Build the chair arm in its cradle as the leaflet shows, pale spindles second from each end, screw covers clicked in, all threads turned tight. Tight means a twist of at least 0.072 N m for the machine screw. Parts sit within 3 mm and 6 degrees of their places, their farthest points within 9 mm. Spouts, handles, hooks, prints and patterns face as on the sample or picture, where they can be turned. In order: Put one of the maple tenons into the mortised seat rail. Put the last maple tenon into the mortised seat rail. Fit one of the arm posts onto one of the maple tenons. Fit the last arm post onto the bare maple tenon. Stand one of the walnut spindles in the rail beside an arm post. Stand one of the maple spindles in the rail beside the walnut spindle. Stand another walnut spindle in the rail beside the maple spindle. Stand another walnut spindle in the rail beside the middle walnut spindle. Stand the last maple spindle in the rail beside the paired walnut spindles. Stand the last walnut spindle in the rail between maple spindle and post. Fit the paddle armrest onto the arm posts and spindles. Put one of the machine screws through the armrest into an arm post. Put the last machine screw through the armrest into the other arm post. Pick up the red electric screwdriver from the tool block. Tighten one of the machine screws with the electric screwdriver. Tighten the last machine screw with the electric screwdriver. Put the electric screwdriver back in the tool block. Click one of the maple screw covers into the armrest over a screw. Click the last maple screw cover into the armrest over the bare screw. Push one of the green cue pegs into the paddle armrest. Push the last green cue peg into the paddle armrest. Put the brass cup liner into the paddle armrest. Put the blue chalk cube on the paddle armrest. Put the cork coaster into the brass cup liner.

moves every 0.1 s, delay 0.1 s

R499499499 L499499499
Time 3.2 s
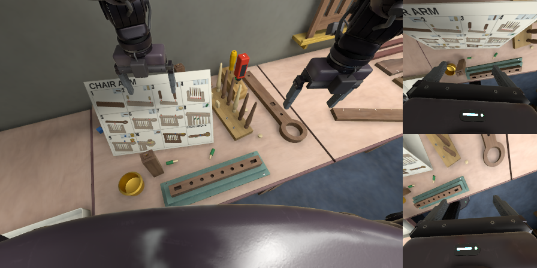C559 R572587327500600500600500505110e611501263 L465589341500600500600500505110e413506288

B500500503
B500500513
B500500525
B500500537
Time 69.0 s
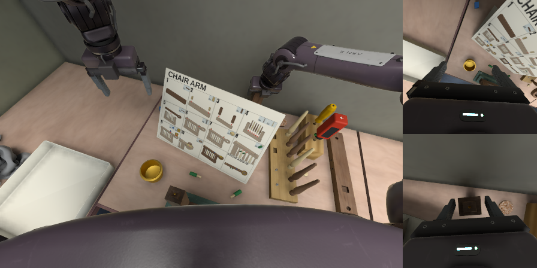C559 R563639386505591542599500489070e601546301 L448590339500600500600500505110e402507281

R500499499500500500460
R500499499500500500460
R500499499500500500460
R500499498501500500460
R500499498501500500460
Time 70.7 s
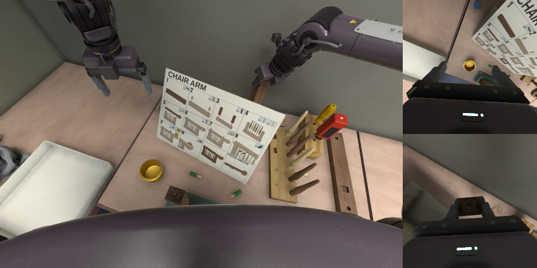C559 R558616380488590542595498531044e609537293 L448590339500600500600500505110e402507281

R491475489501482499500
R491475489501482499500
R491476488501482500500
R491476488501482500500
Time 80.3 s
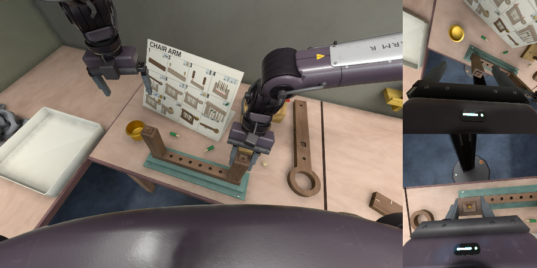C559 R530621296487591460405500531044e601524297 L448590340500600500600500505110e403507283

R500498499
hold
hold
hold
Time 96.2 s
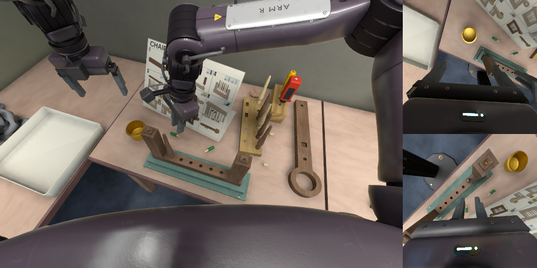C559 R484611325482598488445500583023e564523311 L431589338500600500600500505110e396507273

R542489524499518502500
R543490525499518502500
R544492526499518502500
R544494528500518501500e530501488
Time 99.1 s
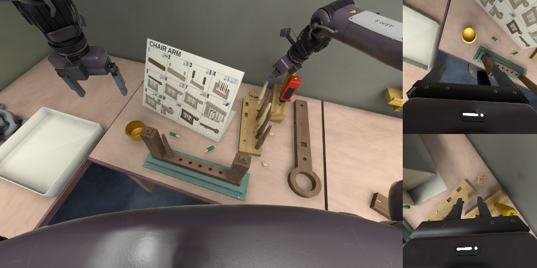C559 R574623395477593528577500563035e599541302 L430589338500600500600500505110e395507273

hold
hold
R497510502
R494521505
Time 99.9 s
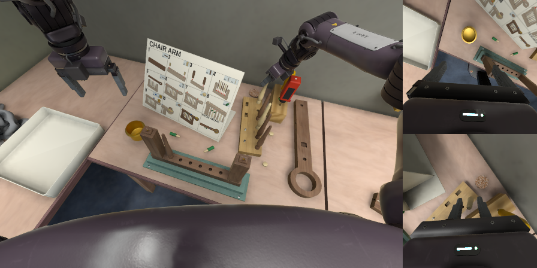C559 R572633398477593527577500563035e594546305 L430589338500600500600500505110e395507273

hold
R500498498
R500499499500500500465
hold
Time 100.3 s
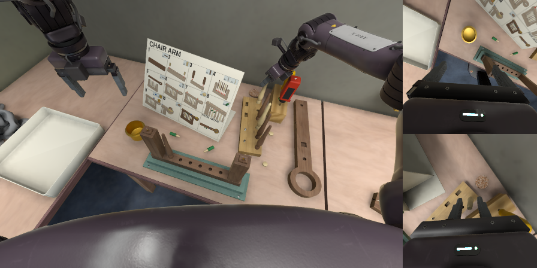C559 R572632398477593528577500563035e594547305 L430589338500600500600500505110e395507273

hold
hold
hold
hold
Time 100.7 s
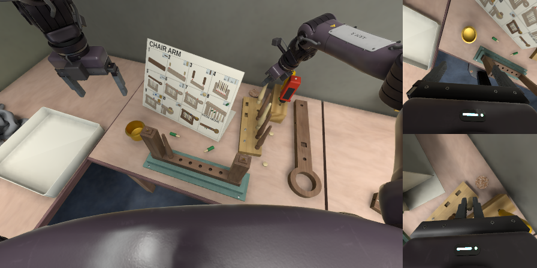C559 R572633398477593527577500563013e594547305 L430589338500600500600500505110e395507273

R499497498
R499487498
R499476497500499500500
R493468489500496499500e506480496
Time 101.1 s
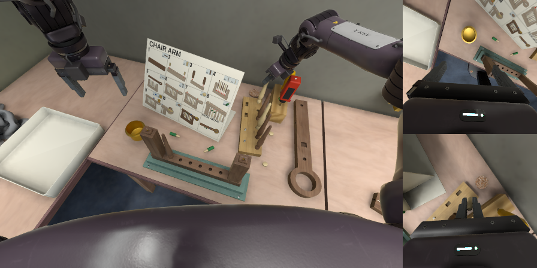C559 R571629398477593528577500563012e594546305 L430589338500600500600500505110e395507273

R485466478499493499500
R478469468499490499500
R472475461498487499500
R469479459498486498500
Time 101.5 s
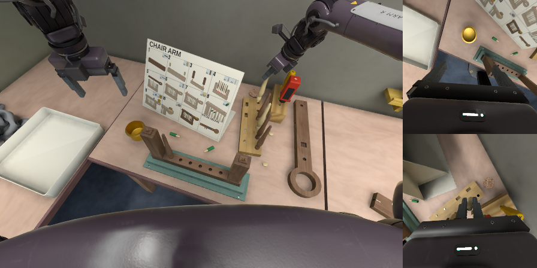C559 R564616388476594524569499573012e601537300 L430590338500600500600500505110e395507273

R467482459499485498500
R466485460499484499500e505489493
R464487460499484500500
R462490461499485500500
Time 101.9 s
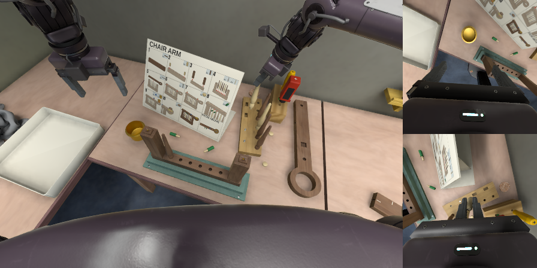C559 R550608370473595517550499586012e606532295 L430590338500600500600500505110e395507273

R461493461500485500500
R460494462500484500500
R459495463500484500500
R459495464500484501500e489493507
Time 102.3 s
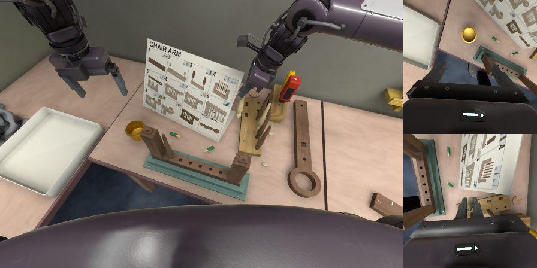C559 R532605354470595510528498596012e606530294 L430590338500600500600500505110e395507273

R459494464500484501500
R458493465500484501500
R458493466500484501500
R458494466499484501500
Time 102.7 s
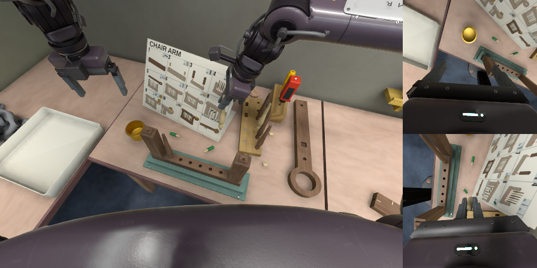C559 R514603338468595503504498600012e601527298 L430589338500600500600500505110e395507273

R457495466499484502500e474493514
R457498467499483502500
R458502468499483501500
R458509468499483501500
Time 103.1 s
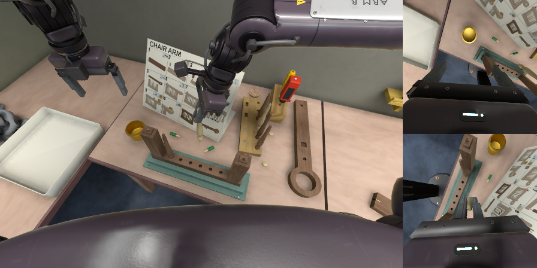C559 R495602324467594493479500598012e590525304 L430589338500600500600500505110e396507273

R461513471500485502500
R473517480500489502500
R486518488500494501500
R496512494
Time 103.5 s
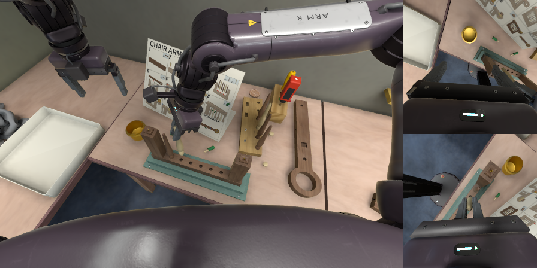C559 R481608313468594486460500591012e577527310 L431590338500600500600500505110e396507273

R501503498
hold
R501499499500500500500
hold
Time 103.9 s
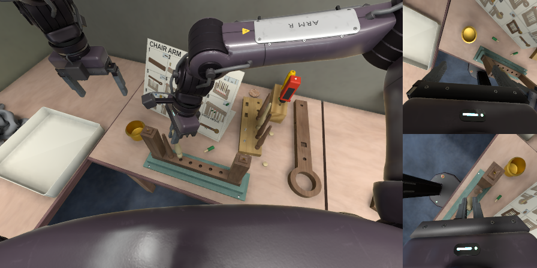C559 R480610313467593486459500591012e575529311 L431589338500600500600500505110e396507273

hold
hold
hold
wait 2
R502499499
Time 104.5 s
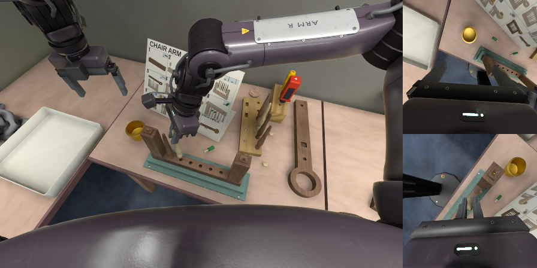C559 R480611313468593485459500591012e575529311 L431589338500600500600500505110e396507273

R503499500
hold
hold
hold
R501507498
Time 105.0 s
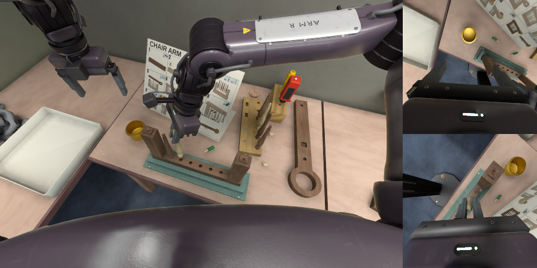C559 R480611313468593485459500591012e575529311 L431589338500600500600500505110e396507273

R500515498500500501500e498506502
R500516499
R501512499
R501510499
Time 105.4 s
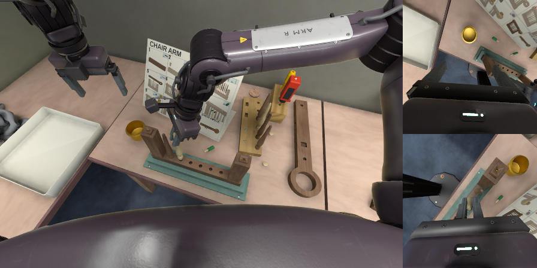C559 R480616313467593485459500591012e575531311 L431589338500600500600500505110e396507273

R501509499
R502508498
hold
hold
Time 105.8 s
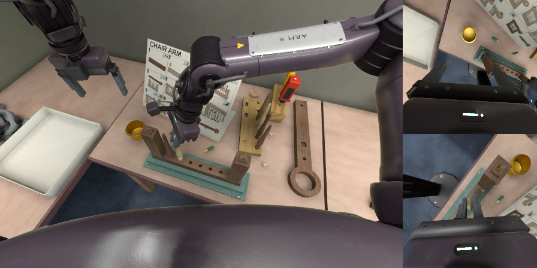C559 R479618313467593486459499591012e574533312 L431589339500600500600500505110e395507274

R502512499
R502517499
R502520499
R502519499
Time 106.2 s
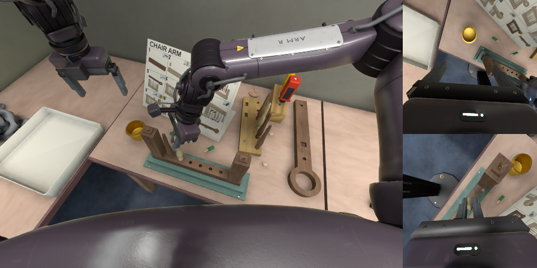C559 R480620313466593485459500591012e574534313 L430590339500600500600500505110e396507274

R502516499
R503515499
R503511499
R503507499
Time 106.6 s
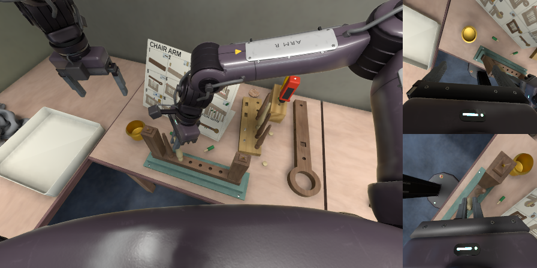C559 R479621314466593485459499591012e573535314 L430589339500600500600500505110e396507275

hold
hold
hold
hold
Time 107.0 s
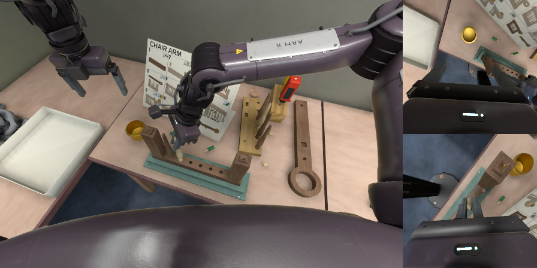C559 R479621313466593485459500591012e574535313 L431589339500600500600500505110e396507274

R502502499
R502499499
R502498499
hold
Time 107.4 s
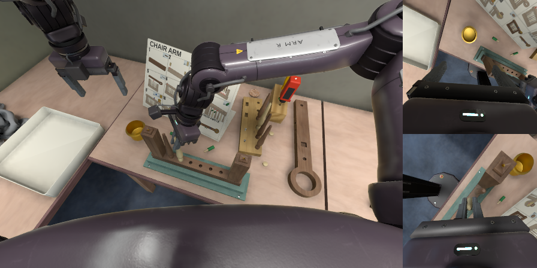C559 R480621313466593485459500591012e574535312 L431589339500600500600500505110e396507274

hold
R502498499500500499523
hold
R502498499
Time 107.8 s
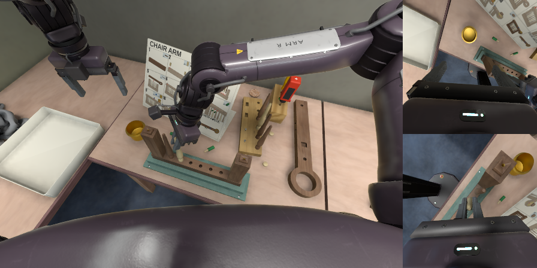C559 R480621313467593485459500591012e574535312 L431589338500600500600500505110e396507273

R502498499501500500500
hold
hold
R505495501
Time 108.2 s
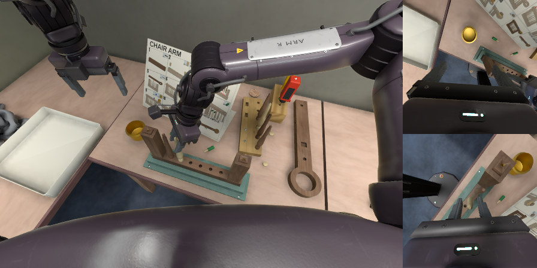C559 R480621313467593485459499591035e574534312 L431589338500600500600500505110e396507273

R513486504
R524480510500502500500e521486491
R534478516500506500500
R540480521500510500500
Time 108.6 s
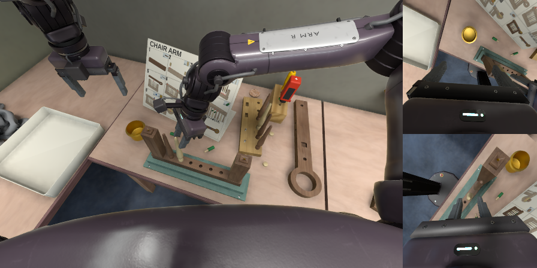C559 R485616316467593486460500592035e580531310 L431589338500600500600500505110e396507273

R542485524500513500500
R543490526500515500500
R543494527500516500500
R543496527500516500500e526500482
